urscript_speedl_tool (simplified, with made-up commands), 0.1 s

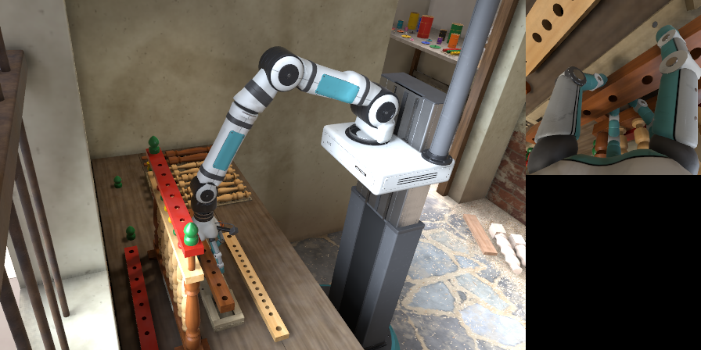R -123 947 1035, -1 100 0, -92 -1 -39, 39, tips 0 -28 145, 90 -31 144, 15 23 145, -15 23 146, -90 -32 144. Base. Camera 1004, 4 52 85, 100 -7 0

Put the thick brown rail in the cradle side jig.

speedl(in_tool([0.001, -0.005, 0.017, 0.00, 0.00, 0.00]), a=5)
rq_move(216)
set_thumb([0.000, 0.000, 0.000])
set_index([0.000, 0.000, 0.000])
set_middle([0.000, 0.000, 0.000])
set_ring([0.000, 0.000, 0.000])
set_little([0.000, 0.000, 0.000])
set_base([0.000, 0.000, 0.00])
